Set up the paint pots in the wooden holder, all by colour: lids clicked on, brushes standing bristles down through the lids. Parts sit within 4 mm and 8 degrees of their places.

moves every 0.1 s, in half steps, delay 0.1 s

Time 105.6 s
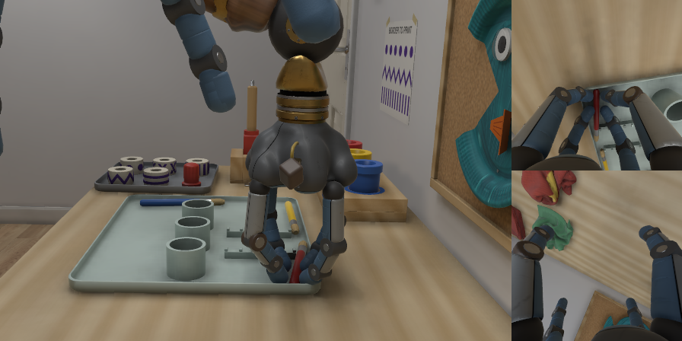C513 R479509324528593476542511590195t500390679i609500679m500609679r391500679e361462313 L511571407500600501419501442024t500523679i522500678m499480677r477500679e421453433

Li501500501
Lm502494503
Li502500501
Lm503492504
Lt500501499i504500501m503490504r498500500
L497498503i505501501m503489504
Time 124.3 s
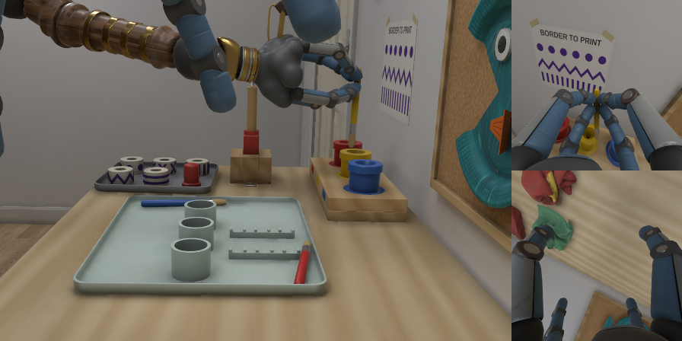C513 R479509324528593476542511590195t500390679i609500679m500609679r391500679e361462313 L542522506597512521522422441013t500516677i516500677m500483677r483501677e381484531

L506504508522502483500
hold
hold
hold
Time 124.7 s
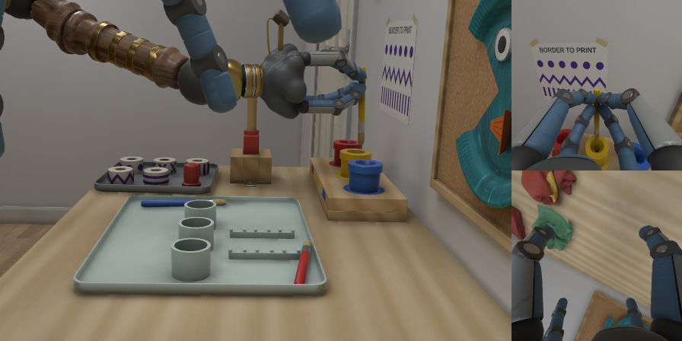C513 R479509324528593476542511590195t500390679i609500679m500609679r391500679e361462313 L544522507598500521514429431013t500516677i516500677m500483677r483501677e385484530

hold
Li497504499r501498500
hold
hold
L494508500500500506500
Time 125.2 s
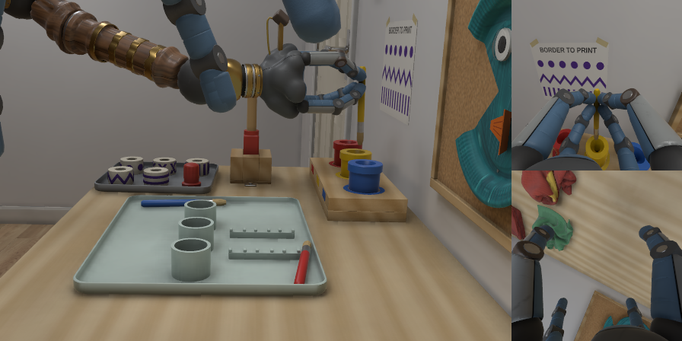C513 R479509324528593476542511590195t500390679i609500679m500609679r391500679e361462313 L544522507598500521515429431013t500516677i516500677m500483677r483500677e385484530

L493520499499500510500
L494526500499500507500
L497532500
L497536500499500501500
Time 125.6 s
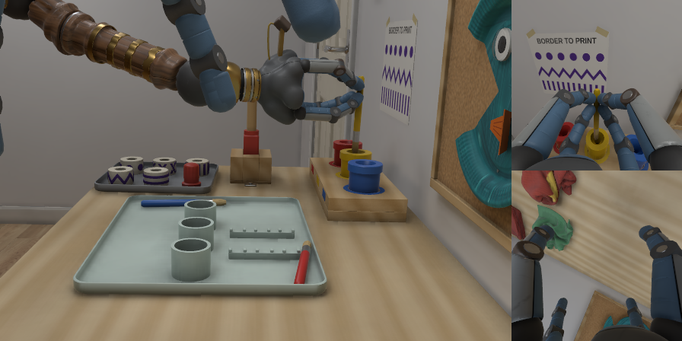C513 R479509324528593476542511590195t500390679i609500679m500609679r391500679e361462313 L543527507598505521518429432013t500516677i516500677m500483677r483500677e384485529

L497540500
L497540500
L499538501
L497534503
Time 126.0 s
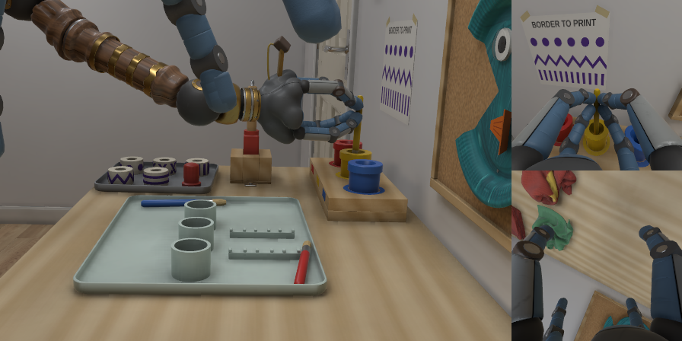C513 R479509324528593476542511590195t500390679i609500679m500609679r391500679e361462313 L543537507598505521518429432013t500516677i516500677m500483677r483500677e387485526

L497530503500500500500
L499516501
hold
Lt500499500i496499498m500503499r503500498
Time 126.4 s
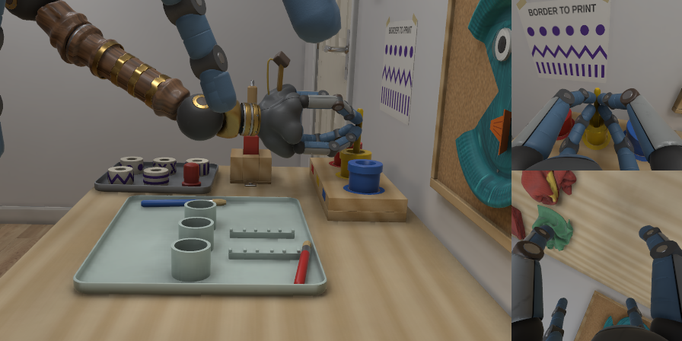C513 R479509324528593476542511590195t500390679i609500679m500609679r391500679e361462313 L543542507598505521518429432013t500516677i517501677m500483677r483500677e390485525

hold
hold
hold
hold
